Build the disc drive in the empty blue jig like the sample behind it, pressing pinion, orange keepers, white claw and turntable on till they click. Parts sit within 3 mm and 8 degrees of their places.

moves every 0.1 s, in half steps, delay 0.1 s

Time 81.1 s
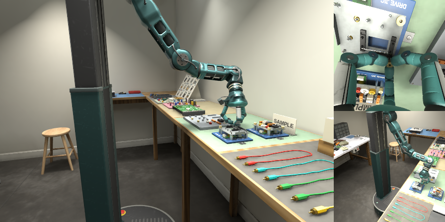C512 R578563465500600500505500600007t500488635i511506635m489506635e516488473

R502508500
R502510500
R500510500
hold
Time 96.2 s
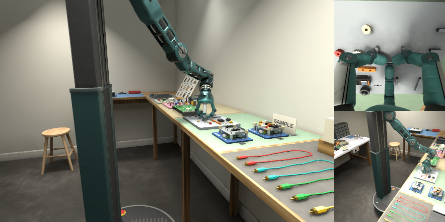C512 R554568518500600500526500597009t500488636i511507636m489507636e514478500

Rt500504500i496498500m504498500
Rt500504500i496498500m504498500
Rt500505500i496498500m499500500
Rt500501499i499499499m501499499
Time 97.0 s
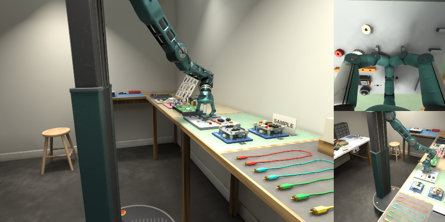C512 R555568518500600500526500597001t500492637i508504637m491505637e514478500

hold
R501486496
R503472486
R507464461500500502500
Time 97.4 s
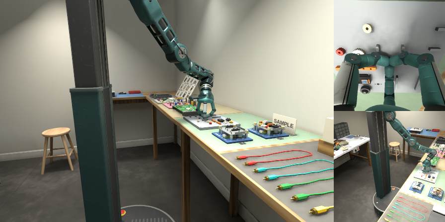C512 R555566518500600500526500597001t500492637i508504637m491505637e513479499

R514464434499500504500
R520470412499500506500
R523478400499500506500
R523486399497502506500
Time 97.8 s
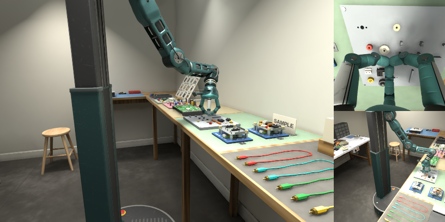C512 R558559504497600500526501597001t500492637i508504637m491505637e509485490

R523492399497502506500
R523496399497500506500
R523498399497500506500
R525500397497500504500
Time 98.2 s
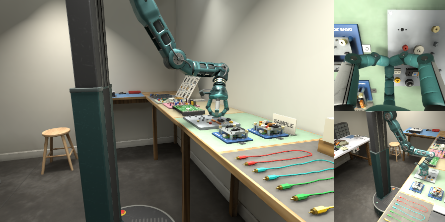C512 R562558483493600498526503596001t500492637i508504637m491505637e510487481

R525502399497500504500
R522508404497500506500
R520512412
R514516437499500504500
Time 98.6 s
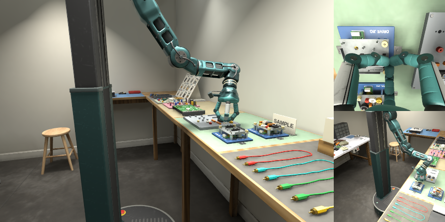C512 R567559462489599497526506596001t500492637i508504637m491505637e514486473

R507518463
R505512485
hold
hold
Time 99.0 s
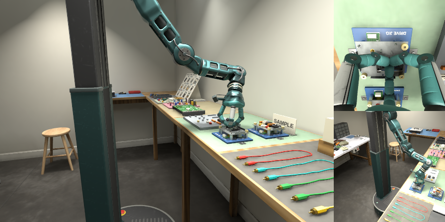C512 R569562455488599497526506596001t500492637i508504637m491505637e518483469

hold
R498502500491500496500
R498504500485500495500
R498506502487500495500
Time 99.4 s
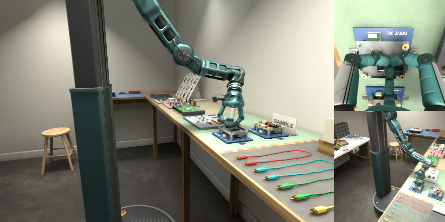C512 R569562455489599493526509596001t500492637i508504637m491505637e518483470

R500508500
R498508500
R500506500
R499504504
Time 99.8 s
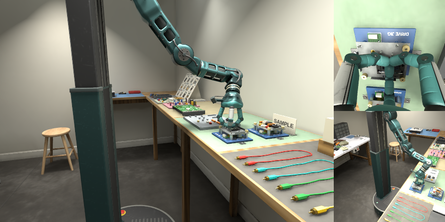C512 R568563455491599489526513596001t500492637i508504637m491505637e518483471

R499502506502500500500
R499502506506500501500
R499502504509500504500
R500502502511500504500
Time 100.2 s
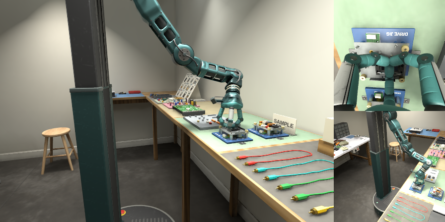C512 R568564455490599492526511596001t500492637i508504637m491505637e518483471

hold
R498504502504500501500
hold
hold
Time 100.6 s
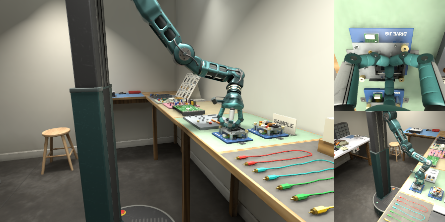C512 R568564455489599496526507596001t500492637i508504637m491505637e519483470

hold
Rt500502498i497498497m504498497
Rt500498499i500500498m501499499
Rt500496500i503502500m498501500
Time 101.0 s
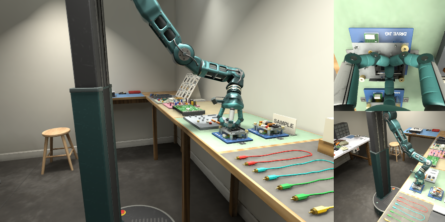C512 R568564455489599496526507596001t500492637i508504637m491505636e518483470

Rt500495500
Ri503502500m497502500
R500500500m497502501
R498492502
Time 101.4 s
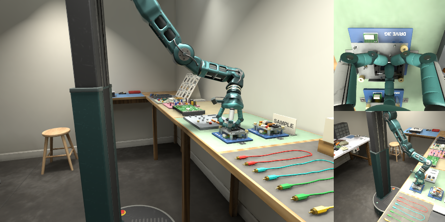C512 R568564456489599496526507596007t500487636i511506636m490506635e518483470

R497480506500498500500
R487476526500486498500
R472478550500474498500m501500500
R461484568503466496500
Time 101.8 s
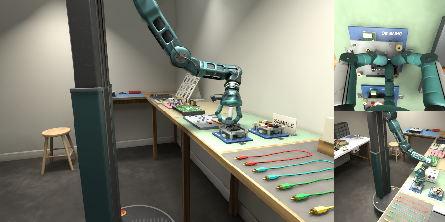C512 R567561459490599496520506598010t500487636i511507636m488507636e515486470

R459488576503464494500
R459496578503462496500
R461498578503460496500
R461500576505460497500
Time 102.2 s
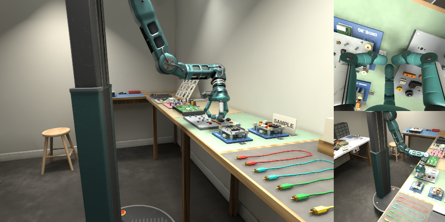C512 R558559475494600495495505600009t500487636i511507636m489506636e500492475

R459502578505462495500
R459506578505462497500
R461508578505462497500
R461510576507462497500
